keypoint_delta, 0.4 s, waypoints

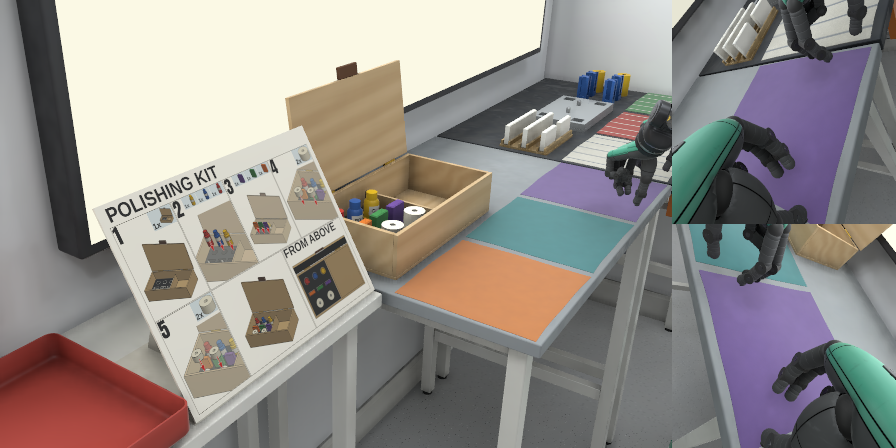R 720 590 1589, -2 100 1, -99 -1 -17, 34, tips 15 22 124, 24 71 125, 6 72 125, -10 40 66, -21 39 60. L 606 591 1427, 0 100 2, 18 2 -98, 34, tips 15 -22 124, 23 -72 125, 7 -71 125, -10 -40 66, -21 -39 60. Base. Camera 1439, 0 42 91, 100 0 0

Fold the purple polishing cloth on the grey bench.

R500522500495500499504500501t500500500i500500500m500500500r500501500l501500500 L500522500499501505500501496t500500500i501500501m500500500r499500500l500500500 B500500500
